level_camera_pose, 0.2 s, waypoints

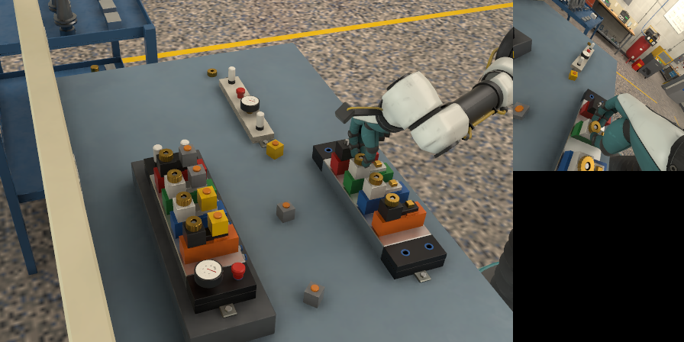R 226 746 950, 0 100 0, -22 0 98, 16, tips 13 32 123, 24 64 126, 5 62 125, -10 43 56, -22 42 50. Base. Camera 858, 2 64 77, 100 -3 0
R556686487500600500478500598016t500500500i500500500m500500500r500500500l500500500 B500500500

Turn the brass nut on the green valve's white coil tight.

R556686487500600500474500597002t501503500i500498500m500499500l501499501
